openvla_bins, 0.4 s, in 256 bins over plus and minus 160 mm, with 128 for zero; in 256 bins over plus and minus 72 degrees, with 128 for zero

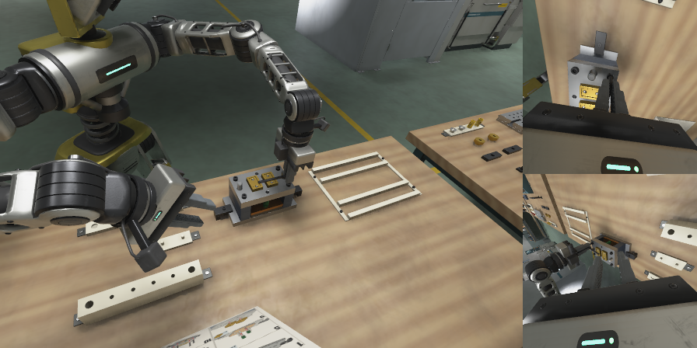R -104 68 475, 50 23 84, -61 78 15, 28. L 71 6 708, -7 71 70, 37 67 -65, 5. Base. Camera 627, 8 -71 -70

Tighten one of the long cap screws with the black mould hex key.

128 128 128 128 128 128 64 128 128 128 128 133 133 0 128 128 128
